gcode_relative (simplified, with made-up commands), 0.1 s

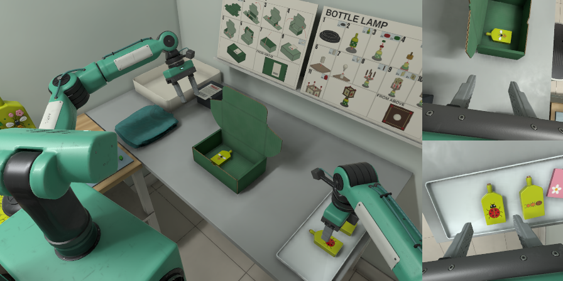R 508 -371 98, 1 1 -100, 98 -19 1, 68. L 692 255 209, -10 -46 -88, -98 21 0, 56. Base. Camera -18 -377 837, 58 45 -67, 57 -82 -5

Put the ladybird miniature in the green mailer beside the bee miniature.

T1 G91 G1 X0.1 Y0.5 Z-15.9 A-0.3 B-0.3 C0.5 S67.9
T2 G91 G1 X0.2 Y0.3 Z-0.2
